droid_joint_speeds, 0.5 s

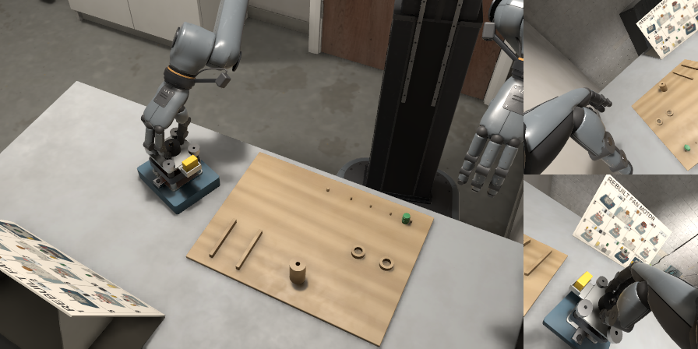R joints -27 50 6 112 23 -53 47, 423 -528 120, 2 1 -100, 86 -51 2, 27, tips 17 25 123, 26 69 124, 6 69 124, -14 43 57. L joints 24 8 -25 123 10 -103 18, 521 61 316, 0 0 -100, -93 36 0, 96, tips 17 13 122, 29 -106 123, 6 -107 125, -18 -107 121. Torso joints 774. Base. Camera 1204 -131 1038, -62 -16 -77, -21 98 -3

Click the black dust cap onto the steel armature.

[0.04, -0.02, -0.04, -0.07, -0.03, 0.03, 0.00, 0.87, -0.001, 0.002, -0.002, 0.000, -0.003, 0.000, 0.000, 0.000, 0.000, 0.000, 0.000, 0.000, 0.01, 0.00, 0.00, -0.02, 0.00, 0.00, 0.00, 0.00, 0.000, 0.000, 0.000, 0.000, 0.000, 0.000, 0.000, 0.000, 0.000, 0.000, 0.000, 0.000, -0.001, 0.000, 0.000, -0.002]
